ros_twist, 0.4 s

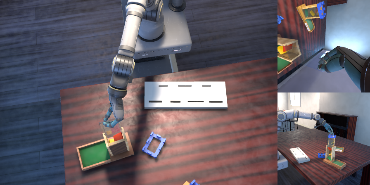R 579 -236 339, 15 -65 -74, 96 26 -4, 0, tips 13 32 105, 18 45 105, 4 44 106. Base. Camera 936 -139 1398, -39 3 -92, 14 99 -3

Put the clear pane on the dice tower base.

twist: {linear: {x: -0.001, y: 0.001, z: -0.083}, angular: {x: 0.01, y: 0.02, z: -0.02}}
gripper: {position: 0.000}
thumb: {thumb_x: 0.000, thumb_y: 0.000, thumb_z: 0.000}
index: {index_x: 0.000, index_y: 0.000, index_z: 0.000}
middle: {middle_x: 0.000, middle_y: 0.000, middle_z: 0.000}
cmd_vel: {linear: {x: 0.000, y: 0.000}, angular: {z: 0.000}}
